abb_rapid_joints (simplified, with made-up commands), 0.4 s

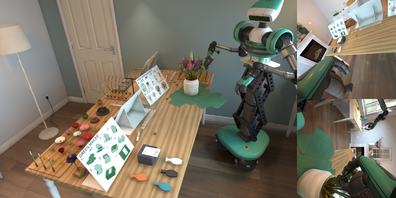R joints -33 17 41 132 78 -80 -110, 305 -350 299, 65 -11 -75, 14 99 -3, 19, tips 15 27 124, 23 60 125, 6 62 125, -10 43 56, -22 42 51. L joints -5 48 6 126 39 -79 23, 419 319 325, 0 0 -100, -100 0 0, 28, tips 15 -25 124, 24 -68 126, 6 -69 125, -10 -40 66, -21 -39 60. Torso joints 449. Base. Camera 1466 1471 1152, -24 -83 -50, -94 32 -9
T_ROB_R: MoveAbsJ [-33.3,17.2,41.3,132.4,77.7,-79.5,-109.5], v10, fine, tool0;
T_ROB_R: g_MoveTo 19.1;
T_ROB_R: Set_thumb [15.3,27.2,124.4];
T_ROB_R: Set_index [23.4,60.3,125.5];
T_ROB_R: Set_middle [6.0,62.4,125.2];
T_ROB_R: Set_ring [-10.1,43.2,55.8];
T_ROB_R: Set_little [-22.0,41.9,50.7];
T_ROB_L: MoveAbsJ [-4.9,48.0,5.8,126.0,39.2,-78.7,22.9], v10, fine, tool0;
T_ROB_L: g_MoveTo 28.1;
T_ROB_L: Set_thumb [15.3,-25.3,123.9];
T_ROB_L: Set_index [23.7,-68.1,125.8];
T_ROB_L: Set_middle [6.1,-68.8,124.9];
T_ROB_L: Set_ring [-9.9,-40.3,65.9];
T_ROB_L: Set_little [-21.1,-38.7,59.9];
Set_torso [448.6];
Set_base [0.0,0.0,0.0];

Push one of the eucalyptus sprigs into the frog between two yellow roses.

T_ROB_R: MoveAbsJ [-32.4,17.6,39.8,130.6,76.8,-78.5,-110.3], v30, fine, tool0;
T_ROB_R: g_MoveTo 3.8;
T_ROB_R: Set_thumb [15.4,39.7,121.3];
T_ROB_R: Set_index [22.6,56.0,124.3];
T_ROB_R: Set_middle [5.7,53.4,121.3];
T_ROB_R: Set_ring [-10.2,43.4,55.6];
T_ROB_R: Set_little [-21.6,41.9,50.6];
T_ROB_L: Set_thumb [15.4,-25.4,123.9];
T_ROB_L: Set_index [23.7,-68.0,125.8];
T_ROB_L: Set_ring [-10.0,-41.2,66.0];
T_ROB_L: Set_little [-20.8,-38.6,60.0];
